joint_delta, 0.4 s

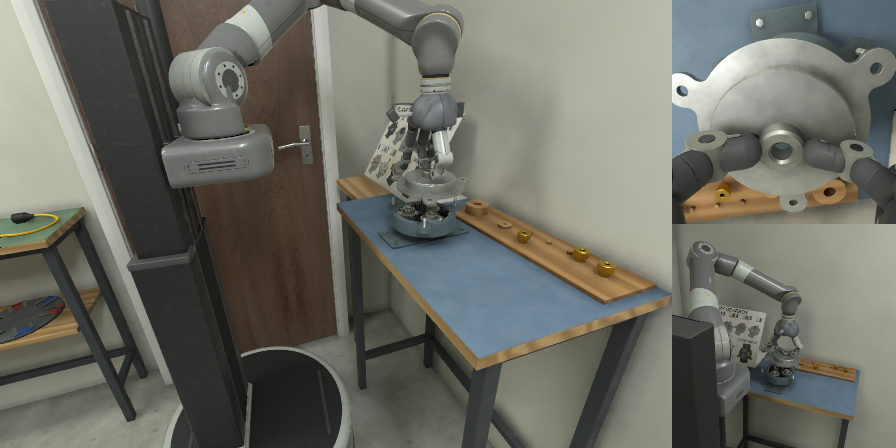R joints -47 55 -76 119 -94 -76 55, 514 -78 155, 1 3 -100, 9 100 3, 28, tips 0 -28 158, 30 101 174, 0 23 160, -30 102 174. Torso joints 863. Camera 176 -758 372, 15 90 -41, 98 -19 -7

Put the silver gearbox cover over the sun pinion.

R491515532512520527474485t500516492i500506496m500477488r500506496
